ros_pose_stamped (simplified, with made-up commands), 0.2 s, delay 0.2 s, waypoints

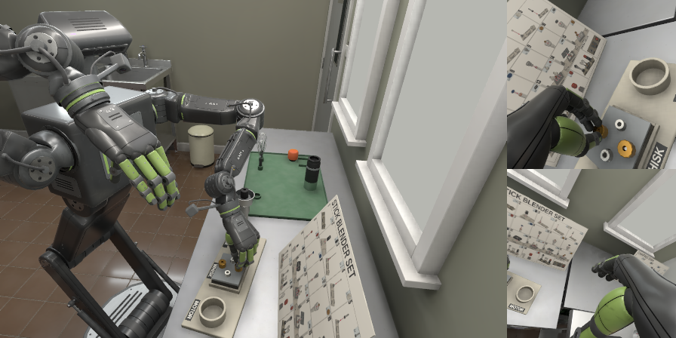R 392 -245 443, 0 0 -100, 100 0 0, 96, tips 15 -12 123, 21 106 124, 4 106 125, -13 107 122, -28 104 102. L 463 -22 76, -1 0 -100, -90 44 0, 5, tips 14 -37 125, 24 -56 125, 7 -57 125, -9 -40 66, -21 -39 60. Base. Camera 709 -551 721, -32 80 -51, 92 39 3
right_pose: {position: {x: 0.3918, y: -0.2451, z: 0.4430}, orientation: {x: -0.707, y: -0.707, z: 0.000, w: 0.001}}
right_gripper: {position: 0.0960}
right_thumb: {thumb_x: 0.0150, thumb_y: -0.0120, thumb_z: 0.1231}
right_index: {index_x: 0.0211, index_y: 0.1056, index_z: 0.1242}
right_middle: {middle_x: 0.0040, middle_y: 0.1063, middle_z: 0.1253}
right_ring: {ring_x: -0.0125, ring_y: 0.1067, ring_z: 0.1216}
right_little: {little_x: -0.0281, little_y: 0.1044, little_z: 0.1022}
left_pose: {position: {x: 0.4630, y: -0.0221, z: 0.0757}, orientation: {x: 0.530, y: -0.848, z: -0.002, w: 0.002}}
left_gripper: {position: 0.0047}
left_thumb: {thumb_x: 0.0136, thumb_y: -0.0368, thumb_z: 0.1245}
left_index: {index_x: 0.0240, index_y: -0.0562, index_z: 0.1251}
left_middle: {middle_x: 0.0066, middle_y: -0.0568, middle_z: 0.1253}
left_ring: {ring_x: -0.0094, ring_y: -0.0400, ring_z: 0.0660}
left_little: {little_x: -0.0210, little_y: -0.0388, little_z: 0.0596}
base: {forward: 0.0000, left: 0.0000, turn_left: 0.000}

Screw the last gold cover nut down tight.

right_pose: {position: {x: 0.3919, y: -0.2453, z: 0.4428}, orientation: {x: -0.707, y: -0.707, z: 0.000, w: 0.001}}
left_pose: {position: {x: 0.4625, y: -0.0220, z: 0.0787}, orientation: {x: 0.545, y: -0.838, z: -0.002, w: 0.002}}
left_gripper: {position: 0.0044}
left_thumb: {thumb_x: 0.0142, thumb_y: -0.0369, thumb_z: 0.1245}
left_index: {index_x: 0.0237, index_y: -0.0559, index_z: 0.1258}
left_middle: {middle_x: 0.0062, middle_y: -0.0571, middle_z: 0.1262}
left_ring: {ring_x: -0.0095, ring_y: -0.0400, ring_z: 0.0660}
left_little: {little_x: -0.0208, little_y: -0.0387, little_z: 0.0595}
base: {forward: -0.0002, left: 0.0008, turn_left: 0.000}
